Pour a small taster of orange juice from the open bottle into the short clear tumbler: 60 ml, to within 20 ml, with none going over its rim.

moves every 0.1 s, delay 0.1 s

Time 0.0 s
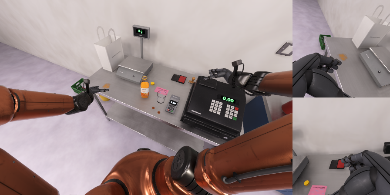C551 R584588360430554547562512578081t513490603i518589604m503590605r489590602e566523263 L438612356558544569582469451081t513510603i518411604m503411605r489410602e430529259

hold
R500502500 L500502500
R500508500e500509500 L500508500e500509500
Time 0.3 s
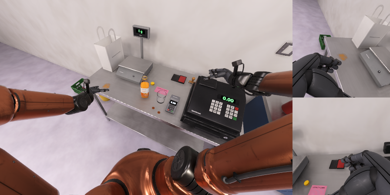C551 R584588360430554547562512578081t513490603i518589604m503590605r489590602e566523263 L438612356558544569582469451081t513510603i518411604m503411605r489410602e430529259

R500516500e500518499 L500516500e500517499
R500523500e500522500 L500523500e500522501
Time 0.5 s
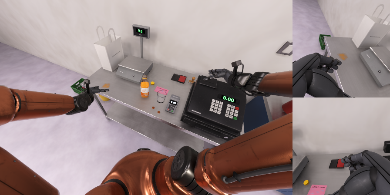C551 R584588360430554547562512578081t513490603i518589604m503590605r489590602e566521264 L438612356558544569582469451081t513510603i518411604m503411605r489410602e430528259

R500526500e501522503 L500526500e499523504
R500525499e501521502 L500525499e499522503
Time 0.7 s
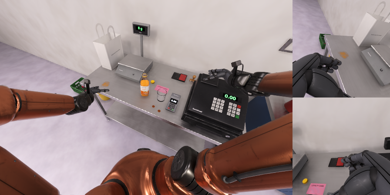C551 R584589360430554547562512578081t513490603i518589604m503590605r489590602e566522264 L438613356557544569582469451081t513510603i518411604m503411605r489410602e430528260

R500520500e500520500 L500520500e500520500
R500518500e500520500 L500518500e500520499
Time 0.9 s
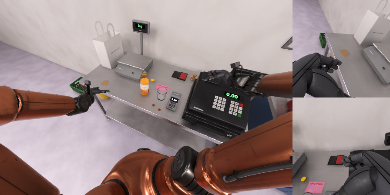C551 R584590360430554547562512578081t513490603i518589604m503590605r489590602e567522264 L438614356558544569582469452081t513510603i518411604m503411605r489410602e430528260

R500519499e500520499 L500518499e500520499
R500518499e499520499 L500518500e501519498
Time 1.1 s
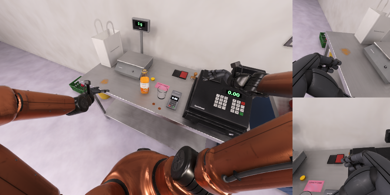C551 R584590360430554547562512578081t513490603i518589604m503590605r489590602e567522264 L438613356557544569582469451081t513510603i518411604m503411605r489410602e430528260

R500513500e498519497 L500513500e501518495
L500506500
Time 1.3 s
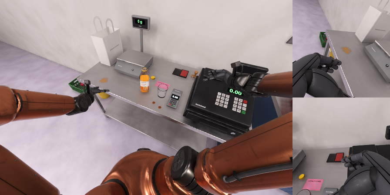C551 R584589360430554547562512578081t513490603i518589604m503590605r489590602e567522264 L438613356558544569582469451081t513510603i518411604m503411605r489410602e430528260

hold
hold
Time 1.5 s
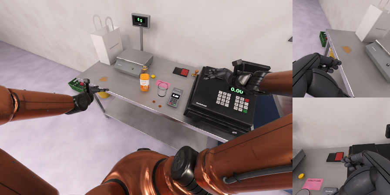C551 R584588360430554547562512578081t513490603i518589604m503590605r489590602e566523263 L438611356558544569582469451081t513510603i518411604m503411605r489410602e430529259

hold
hold
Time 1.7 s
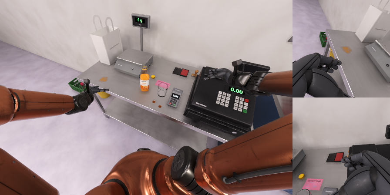C551 R584588360430554547562512578081t513490603i518589604m503590605r489590602e566523263 L438612356558544569582469451081t513510603i518411604m503411605r489410602e430529259

hold
Lt500503499i500496498m500498499
Lt500510495i500489494m500493496r500496498
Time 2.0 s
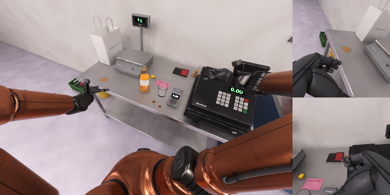C551 R584588360430554547562512578081t513490603i518589604m503590605r489590602e566523263 L438612356558544569582469451081t513510603i518411604m503411605r489410602e430529259

Lt498515491i500483489m500485491r500492496
Lt500517487i500482487m500484489r500484490
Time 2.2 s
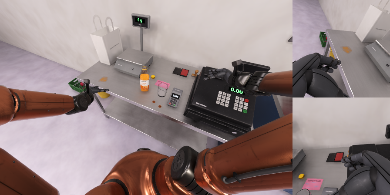C551 R584588360430554547562512578081t513490603i518589604m503590605r489590602e566523263 L438612356558544569582469451081t513516601i518407603m503407603r489408601e430529259

Lt500512490i500487490m500489492r500483488
Lt500507493i500493492m500491493
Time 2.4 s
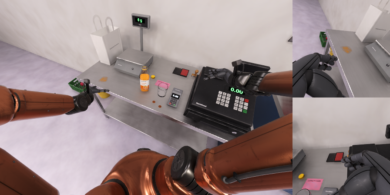C551 R584588360430554547562512578081t513490603i518589604m503590605r489590602e566523263 L438612356558544569582469451081t512526594i518395596m503396596r489399596e430529259

Lt501503497
Lr500497497
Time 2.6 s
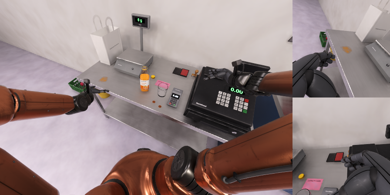C551 R584588360430554547562512578081t513490603i518589604m503590605r489590602e566523263 L438612356558544569582469451081t512530590i518392591m503392593r489391590e430529259

Li500499499
hold
Re504502496
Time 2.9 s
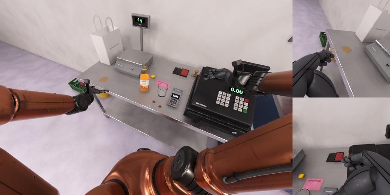C551 R584588360430554547562512578081t513490603i518589604m503590605r489590602e566523263 L438612356558544569582469451081t513531589i518390590m503389591r489389588e430529259

hold
Re507502494
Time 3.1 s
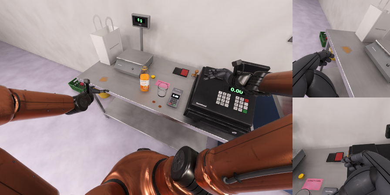C551 R584588360430554547562512578081t513490603i518589604m503590605r489590602e567523263 L438612356558544569582469451081t513531589i518390590m503389591r489389588e430529259

hold
Re508502494
